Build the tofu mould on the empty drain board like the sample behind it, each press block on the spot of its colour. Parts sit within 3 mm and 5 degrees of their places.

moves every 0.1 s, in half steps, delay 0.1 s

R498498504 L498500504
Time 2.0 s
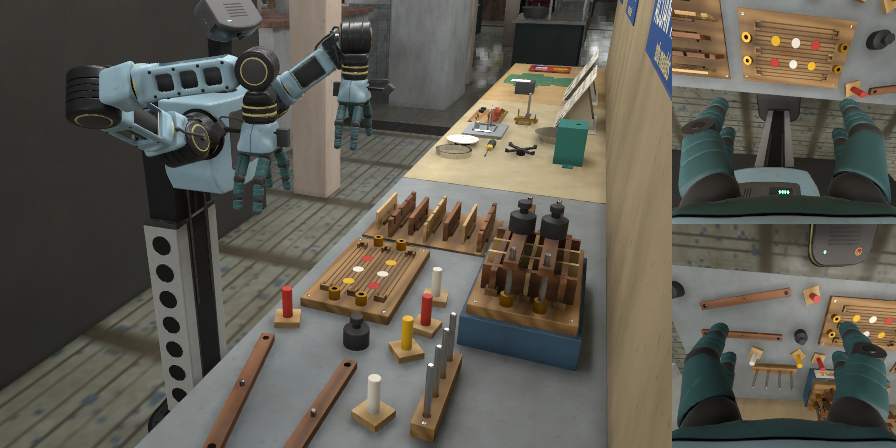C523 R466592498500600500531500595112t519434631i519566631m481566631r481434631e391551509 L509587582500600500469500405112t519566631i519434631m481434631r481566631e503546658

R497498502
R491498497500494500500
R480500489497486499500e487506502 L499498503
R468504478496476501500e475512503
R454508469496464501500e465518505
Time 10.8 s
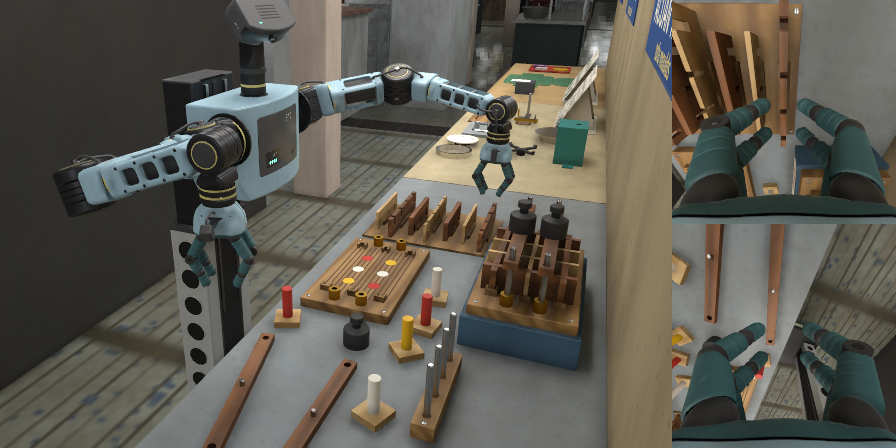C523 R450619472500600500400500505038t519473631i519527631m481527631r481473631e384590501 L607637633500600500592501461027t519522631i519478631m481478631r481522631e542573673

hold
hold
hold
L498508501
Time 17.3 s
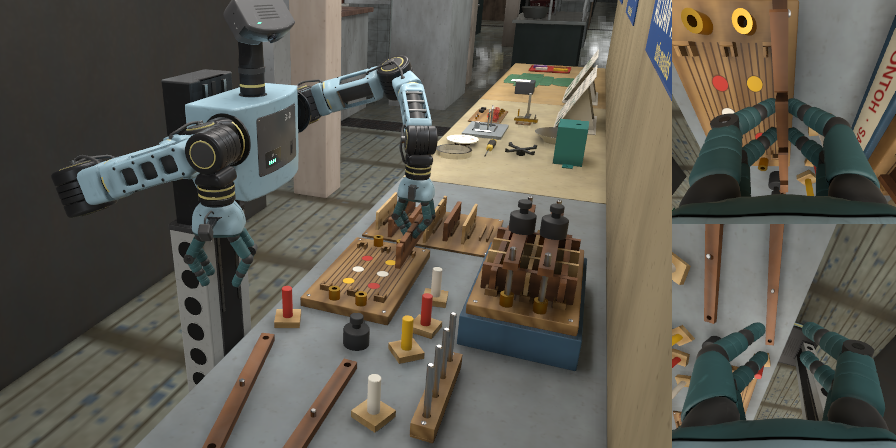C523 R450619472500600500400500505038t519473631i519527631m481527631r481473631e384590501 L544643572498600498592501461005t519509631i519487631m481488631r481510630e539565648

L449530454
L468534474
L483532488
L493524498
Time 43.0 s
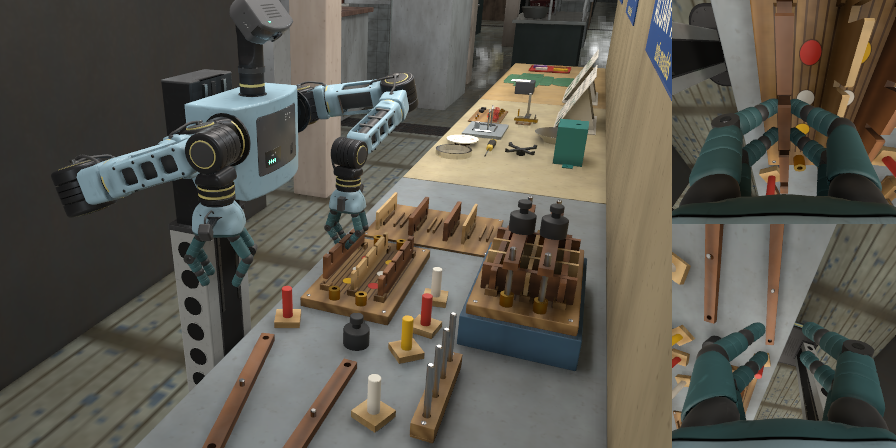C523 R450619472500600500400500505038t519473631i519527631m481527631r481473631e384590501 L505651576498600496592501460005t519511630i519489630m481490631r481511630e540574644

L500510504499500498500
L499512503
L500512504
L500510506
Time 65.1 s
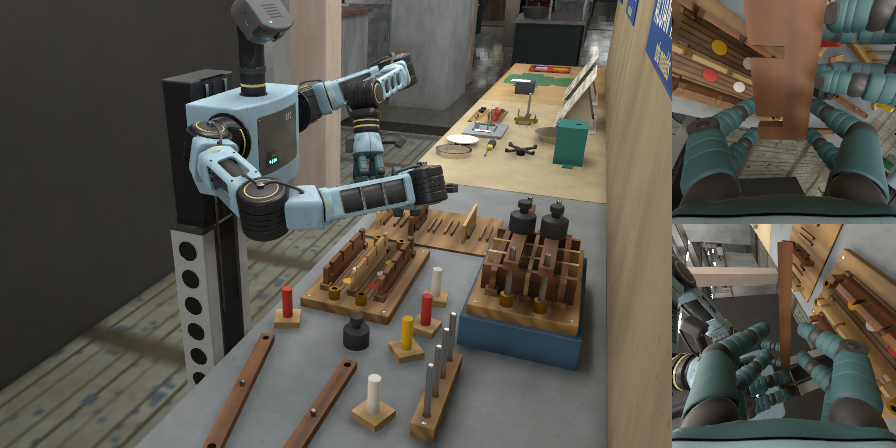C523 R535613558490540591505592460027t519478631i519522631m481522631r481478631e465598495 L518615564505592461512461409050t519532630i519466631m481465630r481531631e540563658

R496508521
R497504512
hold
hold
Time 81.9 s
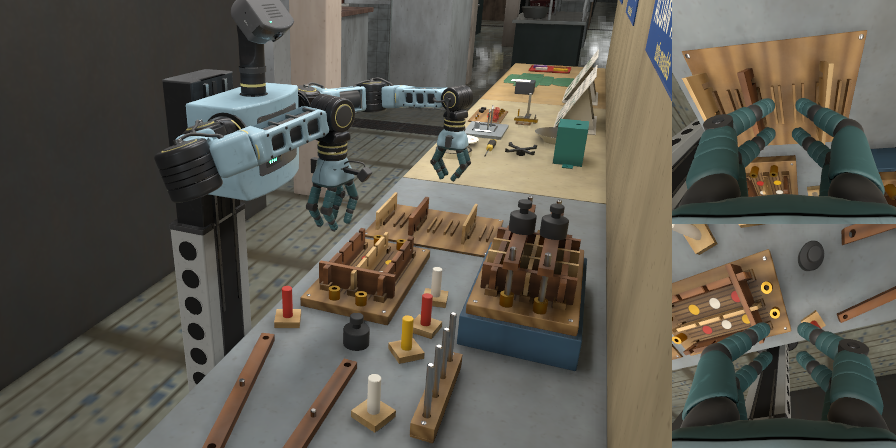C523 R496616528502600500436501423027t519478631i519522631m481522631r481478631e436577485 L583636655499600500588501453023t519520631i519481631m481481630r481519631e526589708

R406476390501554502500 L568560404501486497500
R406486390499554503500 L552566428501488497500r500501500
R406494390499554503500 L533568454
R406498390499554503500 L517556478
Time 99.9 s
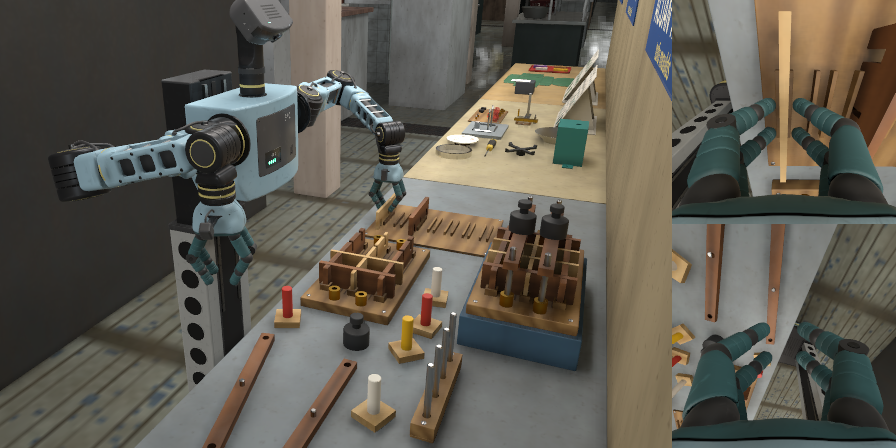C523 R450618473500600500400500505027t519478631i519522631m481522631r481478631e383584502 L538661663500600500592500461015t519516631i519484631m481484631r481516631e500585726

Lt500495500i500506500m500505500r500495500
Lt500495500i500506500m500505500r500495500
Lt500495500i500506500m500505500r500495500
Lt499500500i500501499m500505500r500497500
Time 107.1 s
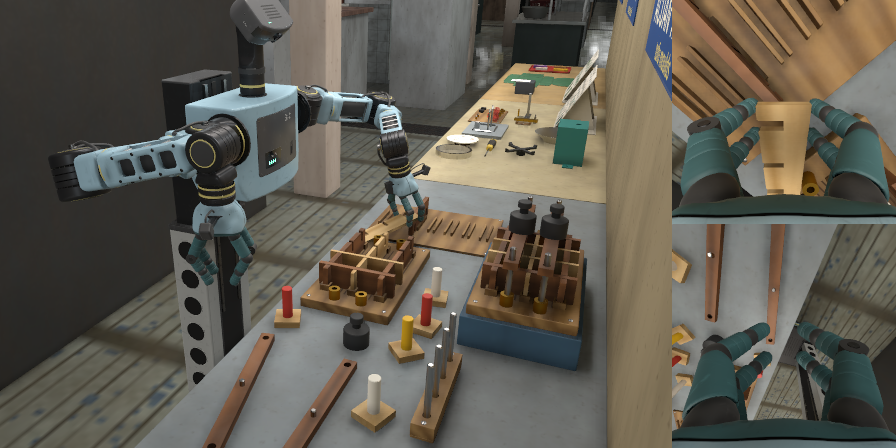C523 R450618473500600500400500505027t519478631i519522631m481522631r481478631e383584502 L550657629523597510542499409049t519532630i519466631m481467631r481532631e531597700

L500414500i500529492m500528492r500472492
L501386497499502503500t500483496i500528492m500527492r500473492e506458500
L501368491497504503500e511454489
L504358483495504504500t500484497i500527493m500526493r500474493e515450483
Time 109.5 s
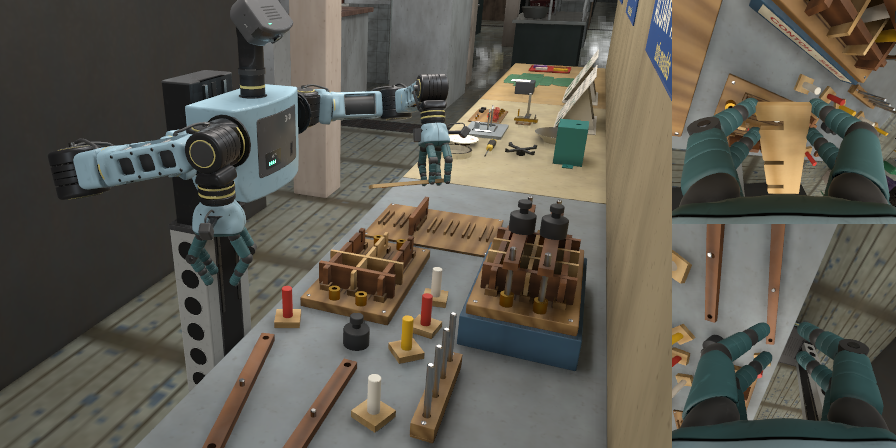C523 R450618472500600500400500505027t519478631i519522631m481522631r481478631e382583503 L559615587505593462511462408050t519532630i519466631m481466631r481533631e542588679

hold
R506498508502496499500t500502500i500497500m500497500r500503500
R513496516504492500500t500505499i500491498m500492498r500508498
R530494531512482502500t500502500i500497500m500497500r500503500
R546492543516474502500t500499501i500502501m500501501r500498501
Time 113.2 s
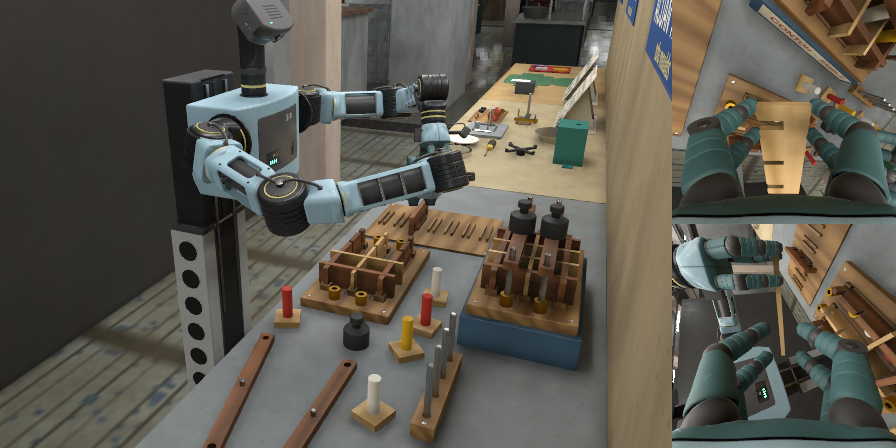C523 R544607559488540591506592460026t519479631i519521631m481521631r481479631e475599503 L559615587504592462511462408050t519532630i519466631m481466631r481533631e542588679

R493522561
R494516542
R495510524
hold
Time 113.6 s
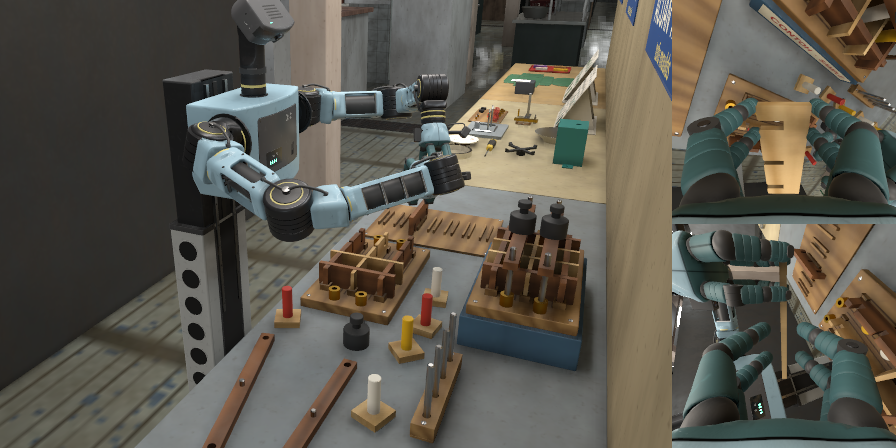C523 R544611570488538592509592463026t519479631i519521631m481521631r481479631e476603505 L559615587504592462511462408050t519532630i519466631m481466631r481533631e542588679

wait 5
R497498499
hold
hold
R496502510
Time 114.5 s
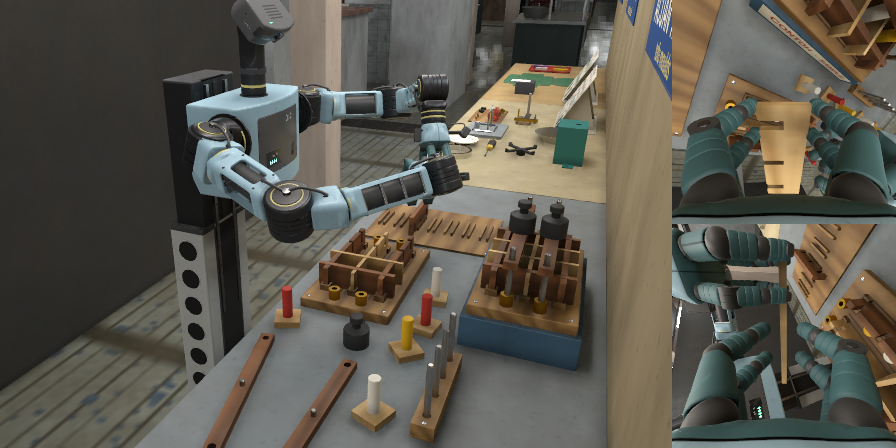C523 R544611571488538592509592463026t519479631i519521631m481521631r481479631e476603505 L559615587504592462511462408050t519532630i519466631m481466631r481533631e542588679

R494504522499500498500
R493510535
R491512541
R492514538
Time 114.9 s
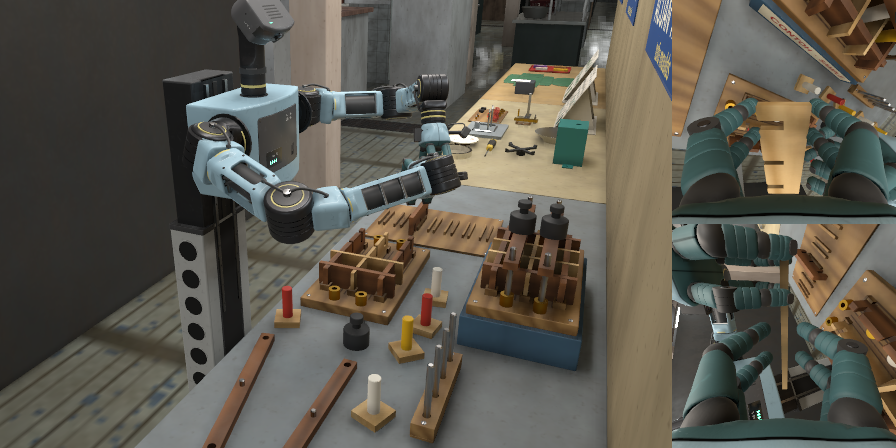C523 R543612575489539592510592462026t519479631i519521631m481521631r481479631e476604505 L559615587504592462511462408050t519532630i519466631m481466631r481533631e542588679

R492510532
R495506519
hold
hold
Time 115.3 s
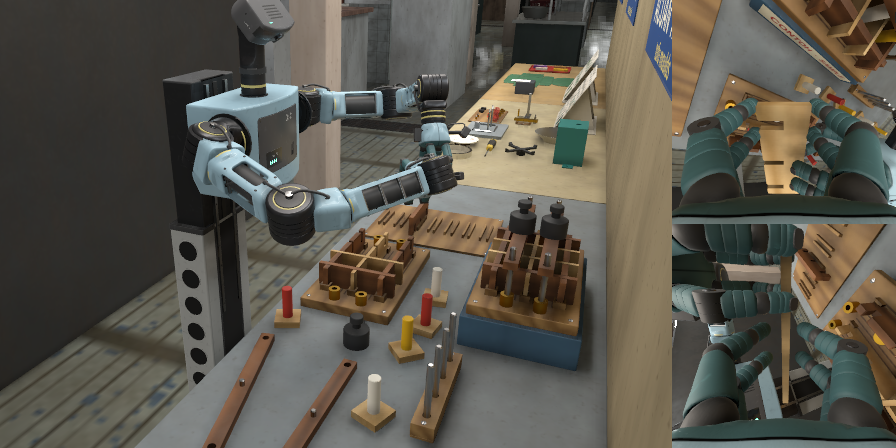C523 R543614579489539592510592462026t519479631i519521631m481521631r481479631e477605506 L559615587504592462511462408050t519532630i519466631m481466631r481533631e542588679

R496500502
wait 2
Rt500505500i500495500m500494500r500505500
hold
Rt500506500i500495500r500505500
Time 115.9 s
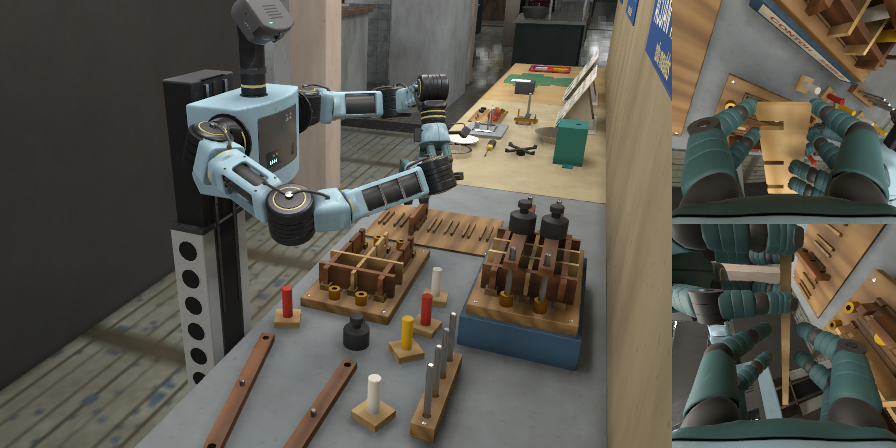C523 R543614580489539592510592462022t519481631i519519631m481519631r481481631e477605506 L559615587504592462511462408050t519532630i519466631m481466631r481533631e542588679

Rt500506500i500495500m500494500r500505500
Rt500506500i500495500m500494500r500505500
Rt500506500i500495500m500494500r500505500
Rt500506500i500495500m500494500r500505500
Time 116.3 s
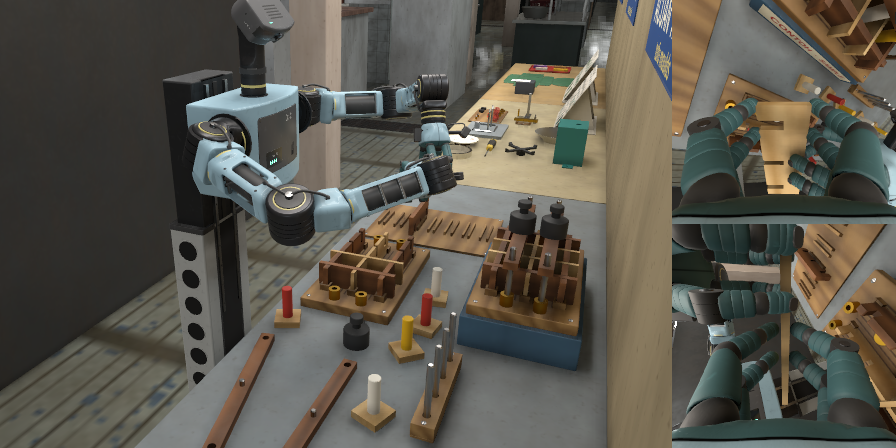C523 R543614580489539592510592462009t519488631i519514631m481512631r481487631e477605506 L559615587504592462511462408050t519532630i519466631m481466631r481533631e542588679

Rt500506500i500495500m500500499r500505500
Rt500500499i500499500m500500499r500505500
Rt500506497i500491496m500489496r500507497
Rt500515492i500477488m500474487r500519489
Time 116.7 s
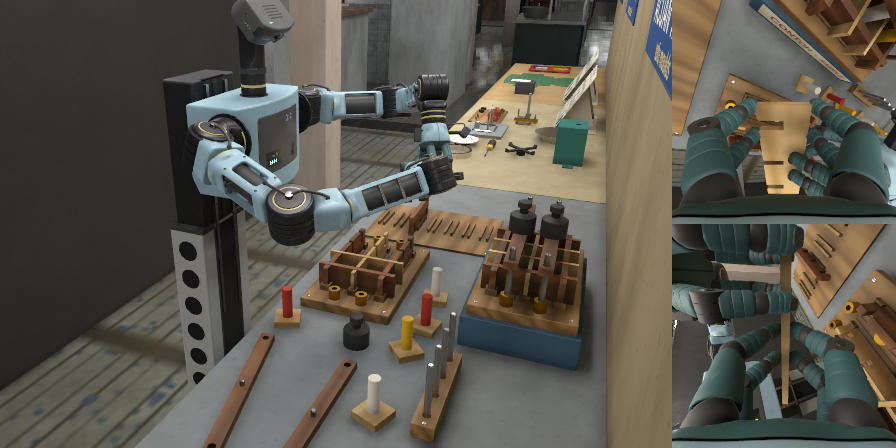C523 R543614580489539592510592462005t519491632i519512632m481512632r481491632e476605506 L559615587504592462511462408050t519532630i519466631m481466631r481533631e542588679

Rt500523487i500466478m500464477r500530479
Rt500525485i500465475m500463474r500533476
Ri500466476m500464475r500533477
Ri500466476
hold
Rt500524486
hold
Lt499484497i501527492m501527492r501474492
Lt499488498i501521495m501520495r501480495
Lt500496500i500507499m500507499r500493499
Lt501501500i500499500m500499500r500501500
Lt501503500i500497500m500497500r500503500
Lt500505500i500495500m500495500r500505500
Lt500511500i500489500m500489500r500511500
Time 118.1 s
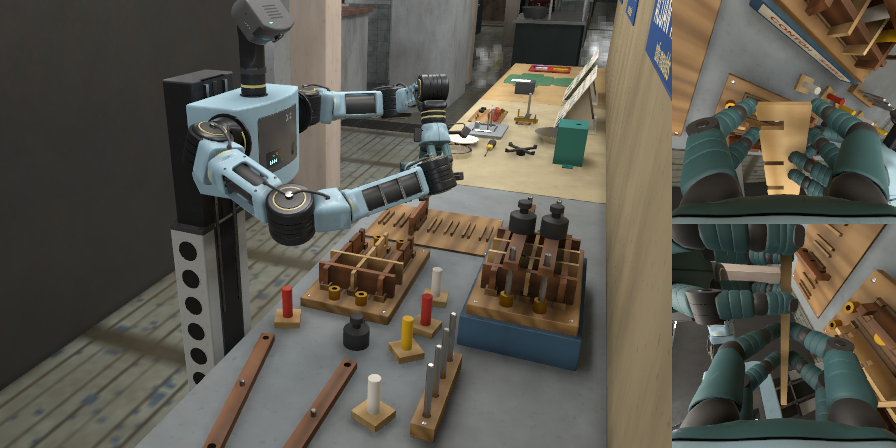C523 R543614580489539592510592462001t519492631i519510631m481509631r481492630e477605506 L559615587504592462511462408054t519535631i519464631m481465631r481535631e542588679

Lt500509500i500492500m500492500r500509500
Lt500505500i500495500r500506500
Lr500502500
hold
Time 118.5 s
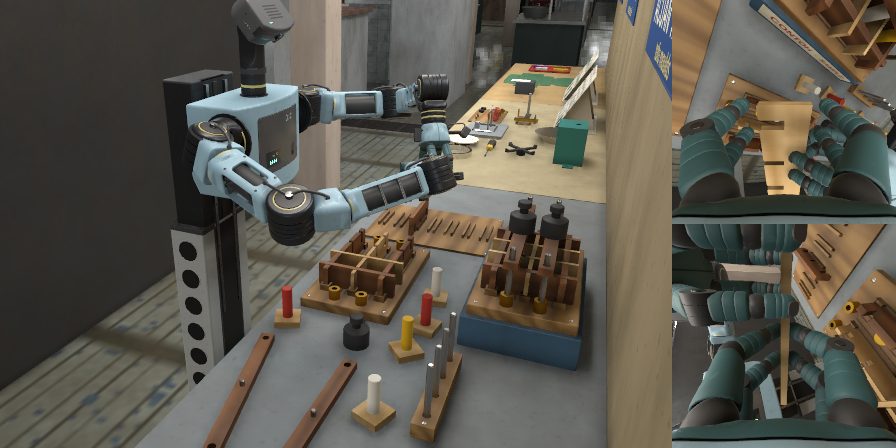C523 R543614580489539592510592462001t519492631i519510631m481509631r481492630e477605506 L559615587504592462511462408071t519544631i519456631m481457631r481543631e542588679

L498496501
L498488505
L496474510
L494448522
L492424534
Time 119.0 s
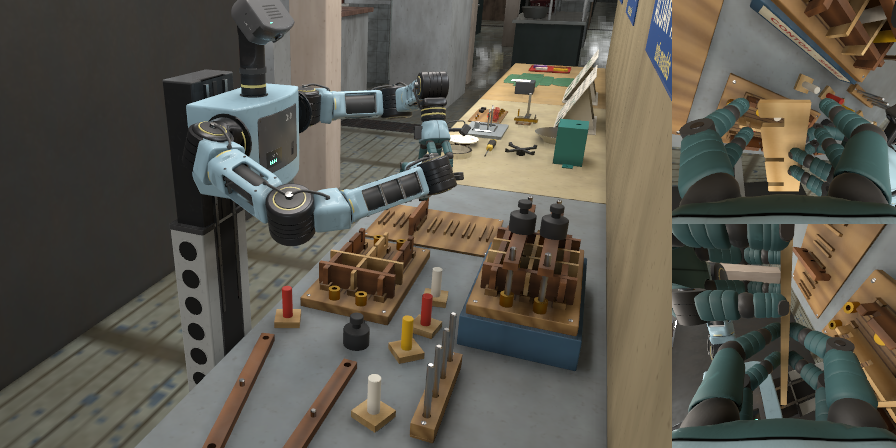C523 R543614580489539592510592462001t519492631i519510631m481509631r481492630e476605506 L559613588504592462511462408072t519544631i519456631m481456631r481544631e542588679

L493414551502498499500
L492418564503494503500
L490442585506490504500
L487470603509486507500
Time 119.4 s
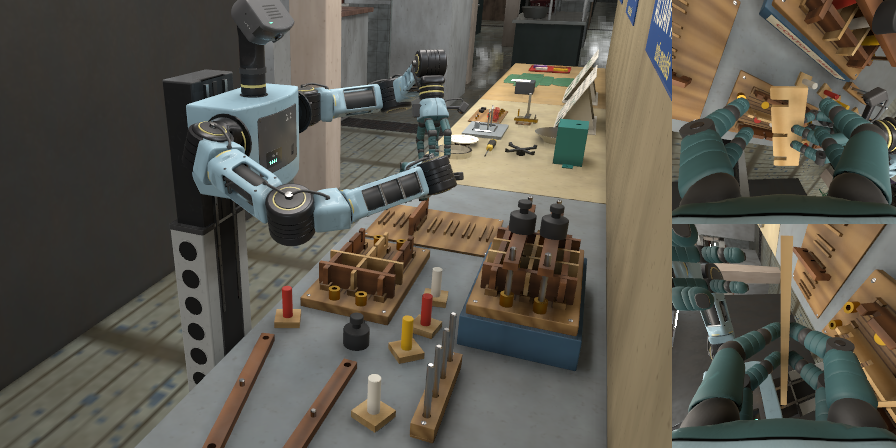C523 R543614580489539592510592462001t519492631i519510631m481509631r481492630e476605506 L558600596505593463513462408072t519544631i519456631m481456631r481544631e540583683

L486498621512482508500
L486514632513478510500
L484524637515476511500
L483528640515474511500
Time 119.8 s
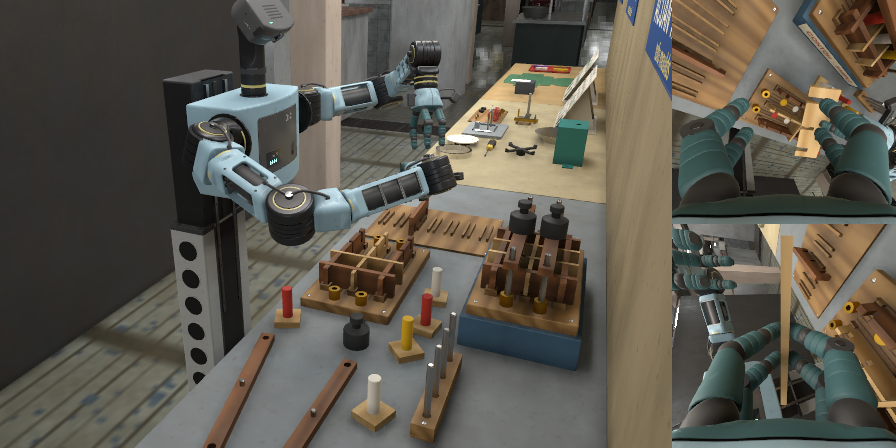C523 R543614580489539592510592462001t519492631i519510631m481509631r481492630e477605506 L557599615504595468524468408072t519544631i519456631m481456631r481544631e535583695

L483530640515474511500
L483530640515474511500
L484530641516474508500
L484530641516474508500
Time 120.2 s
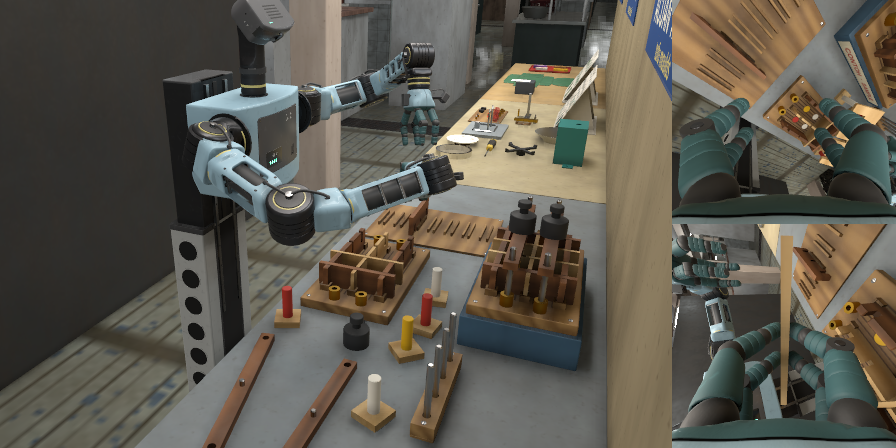C523 R543614580489539592510592462001t519492631i519510631m481509631r481492630e477605506 L554604637503597475538476411072t519544631i519456631m481456631r481544631e524584710

L483530640516474508500
L483530640516474508500
L483530640516474506500
L483530640518474506500e403496543
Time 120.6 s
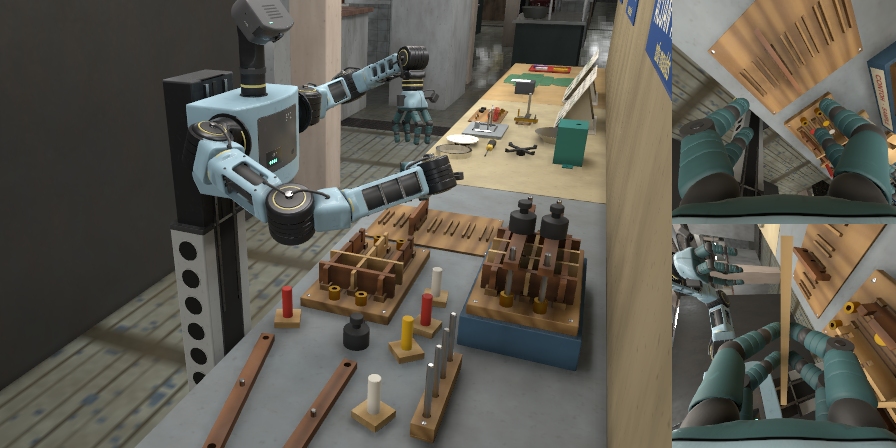C523 R543614580489539592510592462001t519492631i519510631m481509631r481492630e477605506 L552609659502599483551485415072t519544631i519456631m481456631r481544631e508584722

L481530640518474506500
L481530640517474504500
L483530635517474504500
L484528626514476503500
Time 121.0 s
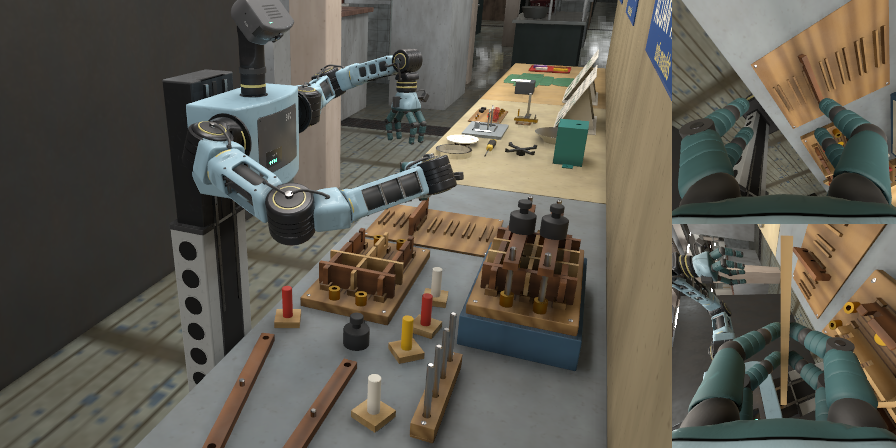C523 R543614580489539592510592462001t519492631i519510631m481509631r481492630e477605506 L550614681501600492563493423072t519544631i519456631m481456631r481544631e492583728

L485522608514480503500
L488518590512484502500
L491512567509488501500
L493508544507492501500e481500501
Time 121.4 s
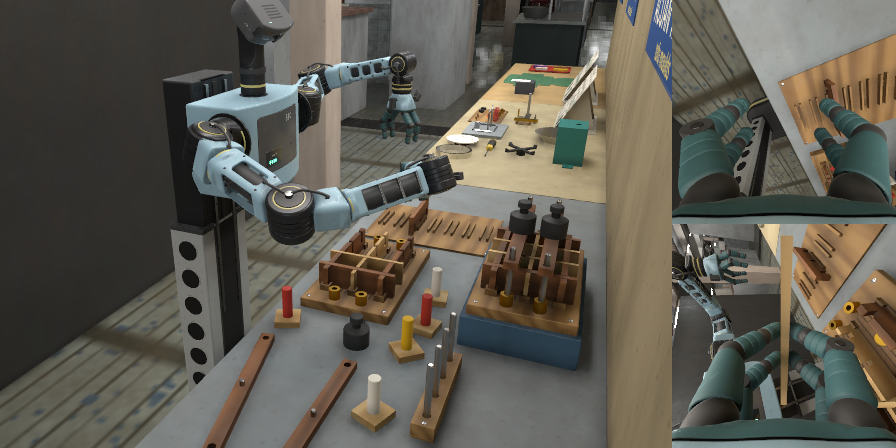C523 R543614580489539592510592462001t519492631i519510631m481509631r481492630e477605506 L549617697501600497570498429072t519544631i519456631m481456631r481544631e481581730

L493504525e494504500
L496502510
Rt500523487i500465475r500533476
hold
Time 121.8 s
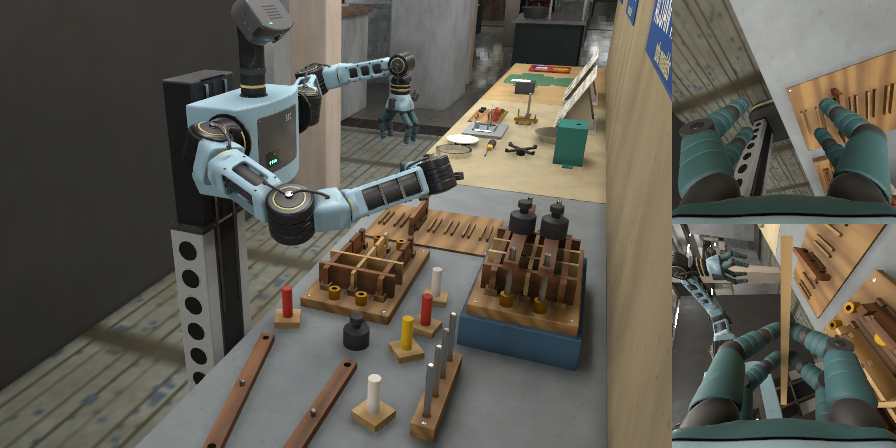C523 R543614580489539592510592462001t519492631i519510631m481509631r481492630e477605506 L548618703500600500573500432072t519544631i519456631m481456631r481544631e479581730

hold
hold
hold
L497498497
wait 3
R495500498496500502500
R492502497490502502500
R486506497479504507500
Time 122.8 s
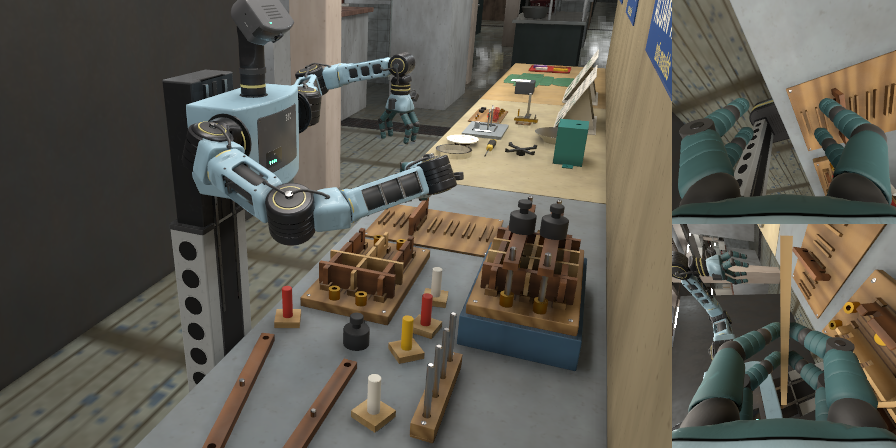C523 R543614580489539591510592462001t519492631i519510631m481509631r481492630e477605506 L548619703500600500573500432072t519544631i519456631m481456631r481544631e479582730

R480510498469506509500
R475512497461508510500
R473516498455510512500
R471516497453514511500
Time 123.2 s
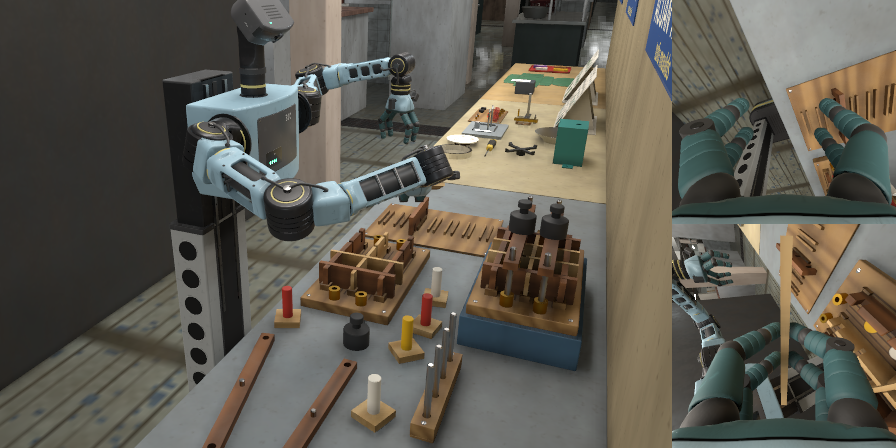C523 R540616579489551585505586449001t519492631i519510631m481509631r481492630e476602505 L548619702500600500573500432072t519544631i519456631m481456631r481544631e479582730

R471516497451514512500
R469516498450516510500
R471518497450516510500
R471518497451518508500
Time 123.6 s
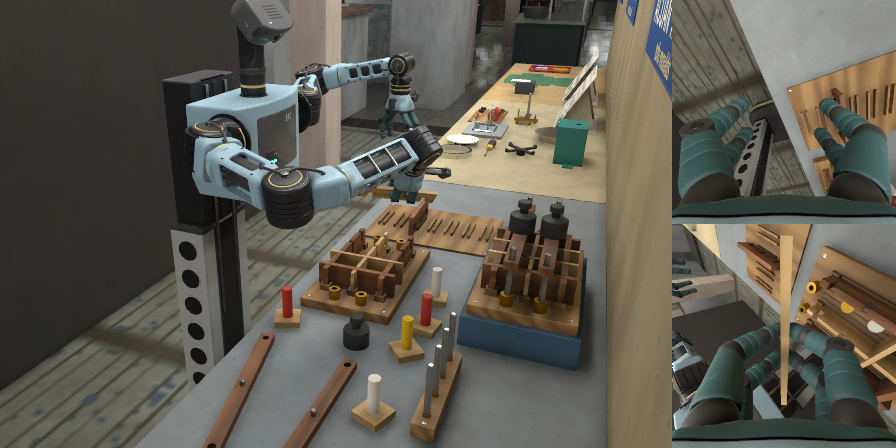C523 R536620579491571570495570428001t519492631i519510631m481509631r481492630e476595503 L548619703500600500573500432072t519544631i519456631m481456631r481544631e479582730

R471518497453518507500
R471518497452520505500
R469518498452520505500
R469518498451520503500
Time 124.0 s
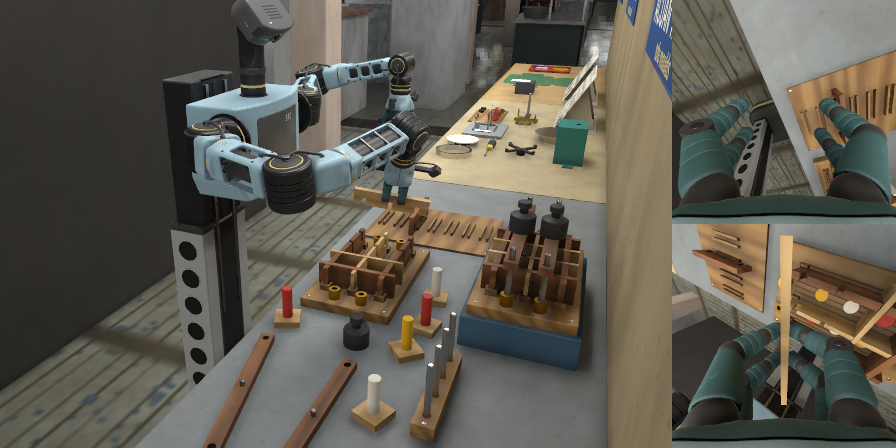C523 R532623578494587550484548414001t519492631i519510631m481509631r481492630e477588503 L548619703500600500573500432072t519544631i519456631m481456631r481544631e479582730

R469518498451522503500
R471520497452522501500
R471524499454522498500
R473530498458520498500
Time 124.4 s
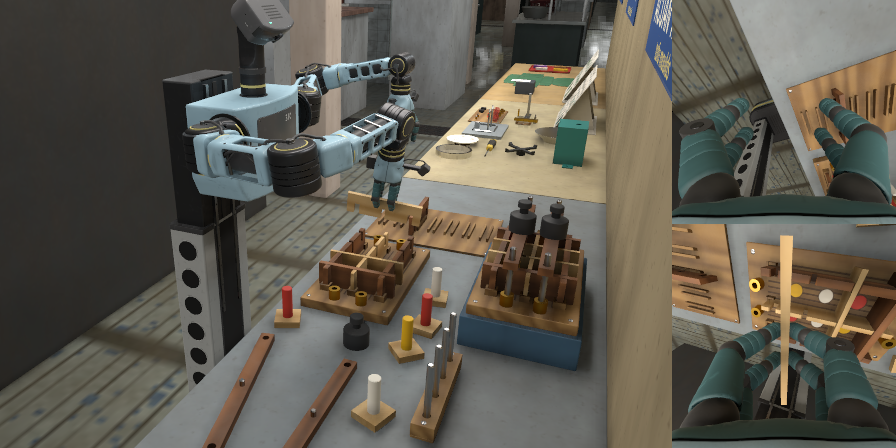C523 R528627578497597526473524407001t519492631i519510631m481509631r481492630e479581506 L548619703500600500573500432072t519544631i519456631m481456631r481544631e479582730

R476538499464516498500
R480548500473512498500
R485554500480510498500
R491550499
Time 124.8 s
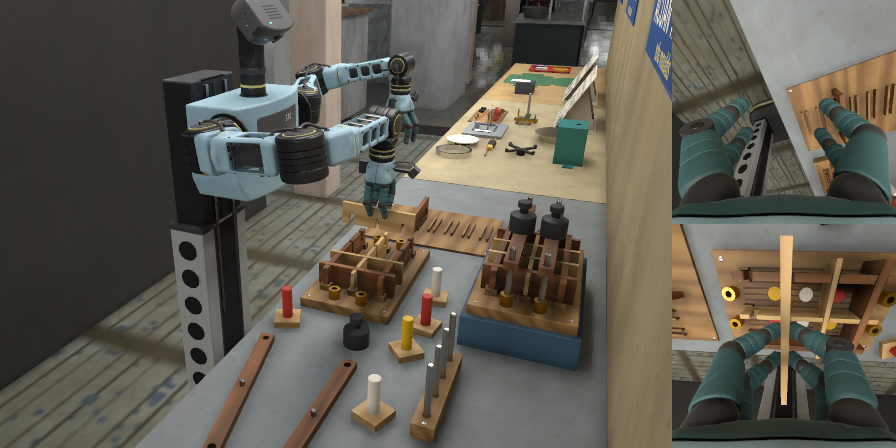C523 R524633577499600505464504407001t519492631i519510631m481509631r481492630e482578510 L548619703500600500573500432072t519544631i519456631m481456631r481544631e479582730

R493540499
R495524498
hold
hold
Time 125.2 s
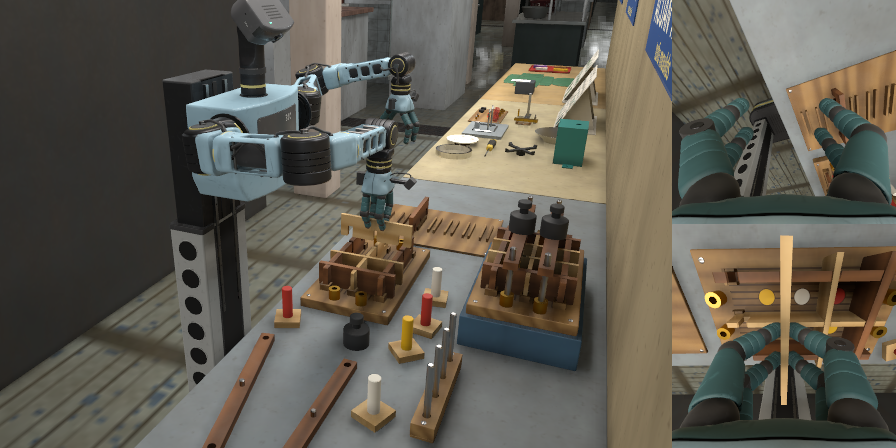C523 R524639577500600500461500408001t519492631i519510631m481509631r481492630e484580512 L548619703500600500573500432072t519544631i519456631m481456631r481544631e479582730

hold
hold
R497500499500498500500
R499502498502496499500
R499504498
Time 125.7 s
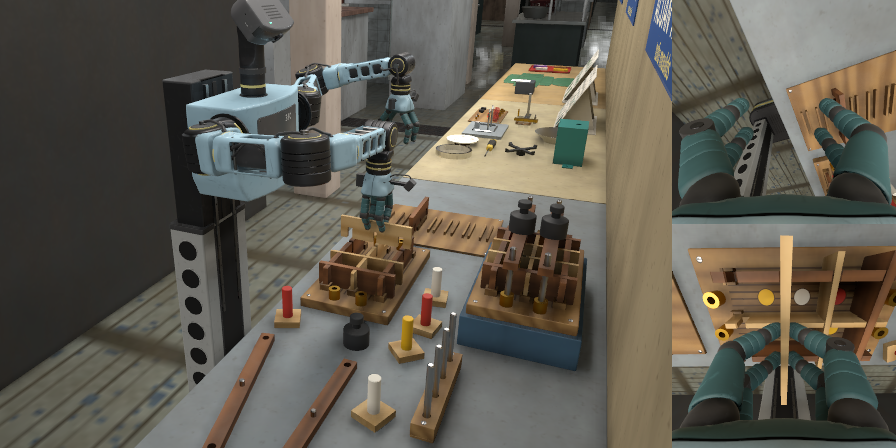C523 R523640577500600500462500408001t519492631i519510631m481509631r481492630e484580512 L548619703500600500573500432072t519544631i519456631m481456631r481544631e479582730

R499504498502496499500
R497506499
R497506499
R497508499
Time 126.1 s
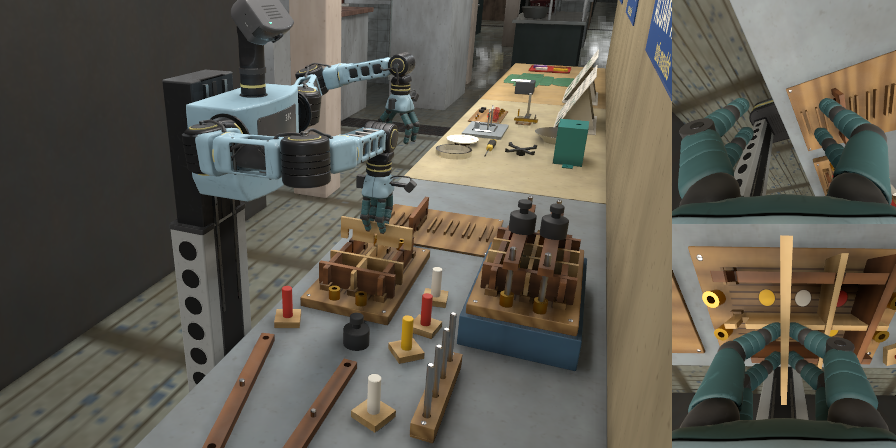C523 R524641577500600501463501407001t519492631i519510631m481509631r481492630e484580511 L548619703500600500573500432072t519544631i519456631m481456631r481544631e479582730

R497510499
R497512499
R497514499
R497516499
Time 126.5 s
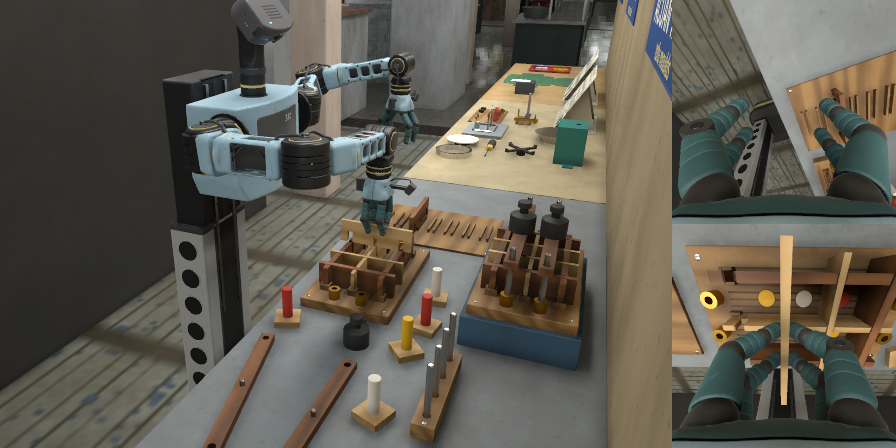C523 R524643577500600501464501407001t519492631i519510631m481509631r481492630e484581511 L548619703500600500573500432072t519544631i519456631m481456631r481544631e479582730

R497516499
R497514499
R497514499t500522488m500465476r500534475
R497514499
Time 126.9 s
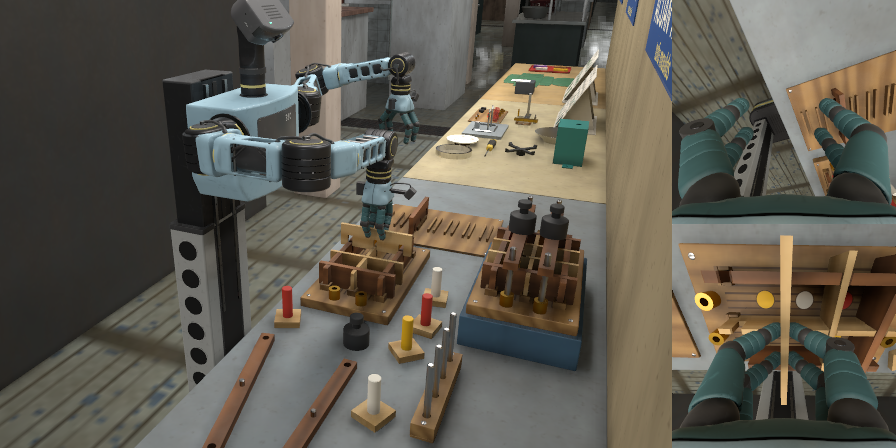C523 R524646577500600501464501407001t519492631i519510631m481509631r481492630e484582511 L548619703500600500573500432072t519544631i519456631m481456631r481544631e479582730

R497514499
R496514500
R496514500
R496514500
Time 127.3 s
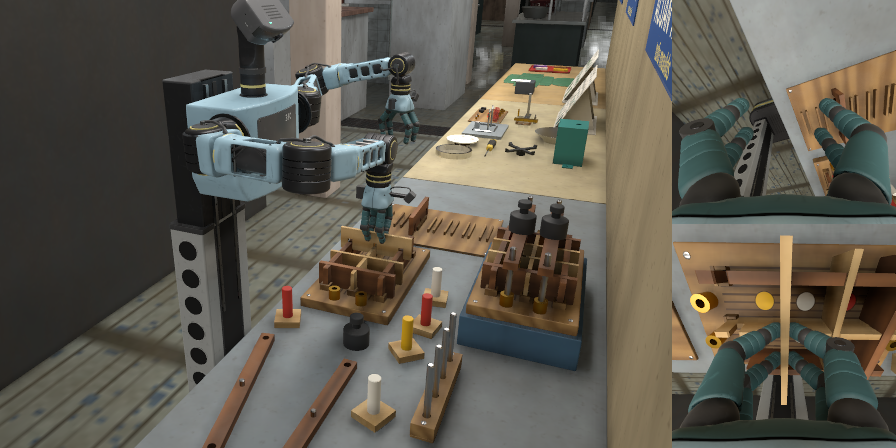C523 R524648577500600501464501407001t519492631i519510631m481509631r481492630e484584511 L548619703500600500573500432072t519544631i519456631m481456631r481544631e479582730

R497514499
R497514499
R497514499
R497516499
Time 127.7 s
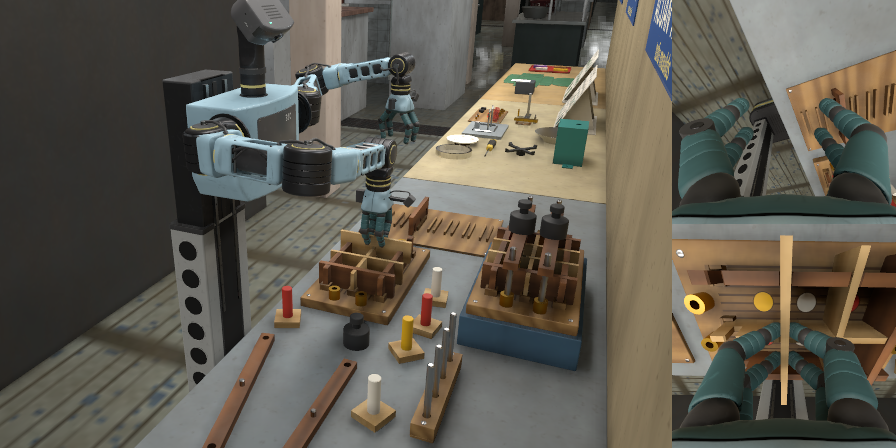C523 R524650577500600501464501407001t519492631i519510631m481509631r481492630e484585512 L548619703500600500573500432072t519544631i519456631m481456631r481544631e479582730

R497516499
R497516499
R497514499
R497514499
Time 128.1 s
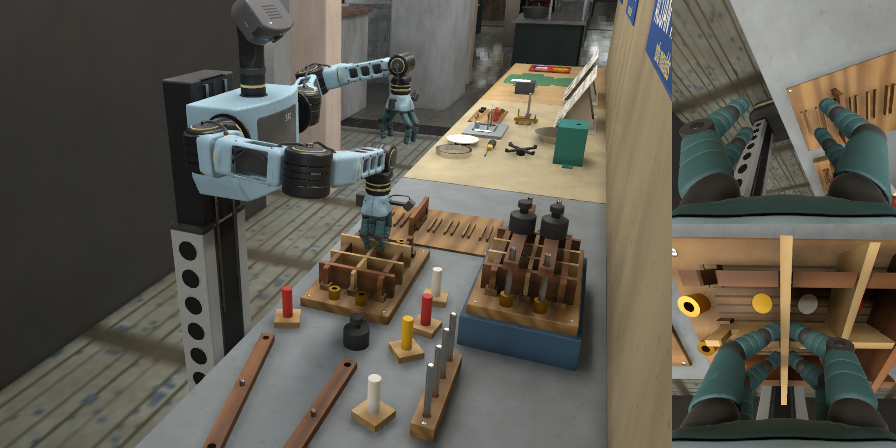C523 R524653577500600501464501407001t519492631i519510631m481509631r481492630e484586512 L548619703500600500573500432072t519544631i519456631m481456631r481544631e479582730

R497514499
R497514499
R497514499
R497512499
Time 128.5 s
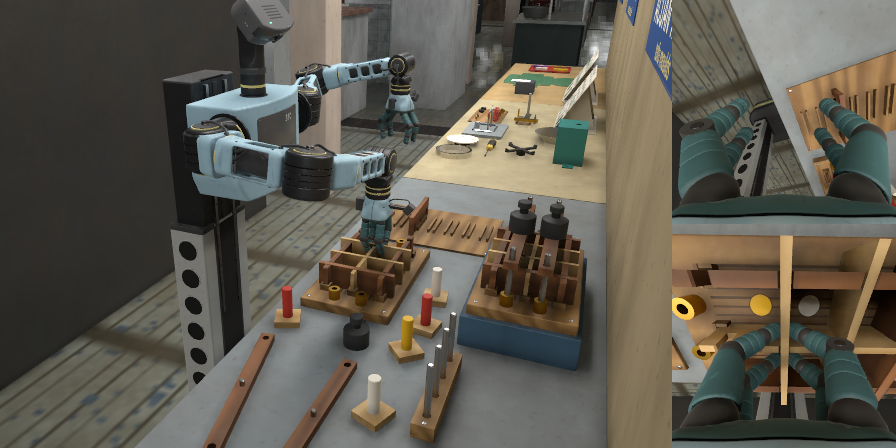C523 R524656577500600501464501407001t519492631i519510631m481509631r481492630e484587512 L548619703500600500573500432072t519544631i519456631m481456631r481544631e479582730

hold
hold
hold
Rt500512495i500480489m500481490r500519489 L499502487500496500500t499488500i500511500m500512500r500488500
R497500499t500501500i500501500m500501500r500500501 L504508472500494500500
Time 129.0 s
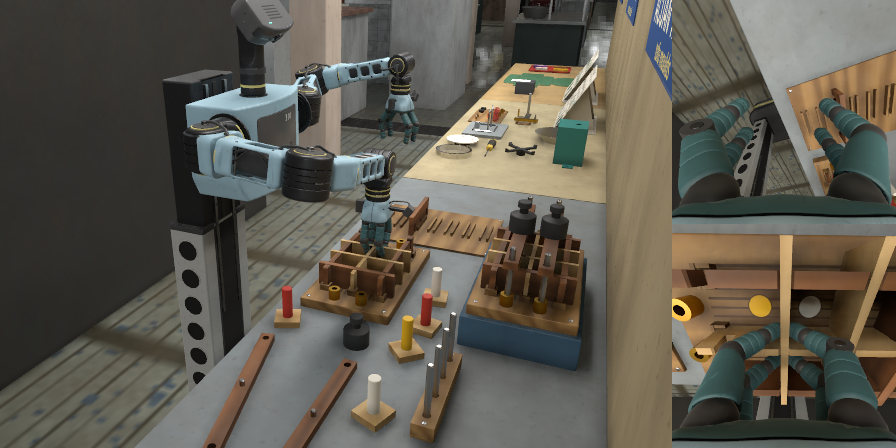C523 R524657577500600501464501407001t519492631i519510631m481509631r481492630e485588512 L548618703500600500573500432072t519544631i519456631m481456631r481544631e479582730

R497488499t500498500i500502500m500502500r500498500 L510522446500490500500t500488500i500511500m500512500r500488500
R497470499t500496500i500504500m500504500r500496500 L517534421500484500500t500488500i500512500m500512500r500488500
R496438495500502500500t500489499i500509499m500509499r500490499 L523544399499480498500t500489500i500512500m500512500r500488500
R493406490500504500500t500488500i500511500m500511500r500489500 L527550384499476498500t500497499i500506499m500506499r500494499
